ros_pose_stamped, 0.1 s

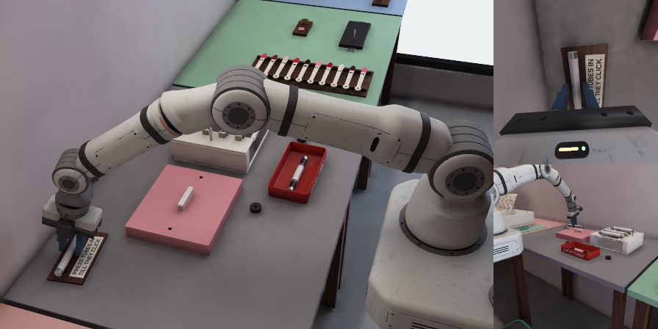R 802 192 27, 23 5 -97, -96 -15 -23, 26. Base. Camera 119 924 992, 27 -73 -63, -94 -33 -2
pose: {position: {x: 0.8021, y: 0.1918, z: 0.0272}, orientation: {x: -0.753, y: 0.647, z: -0.070, w: 0.096}}
gripper: {position: 0.0264}
base: {forward: 0.0000, left: 0.0000, turn_left: 0.000}

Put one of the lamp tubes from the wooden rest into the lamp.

pose: {position: {x: 0.8024, y: 0.1919, z: 0.0270}, orientation: {x: -0.753, y: 0.647, z: -0.070, w: 0.096}}
gripper: {position: 0.0004}
base: {forward: 0.0001, left: 0.0000, turn_left: 0.000}
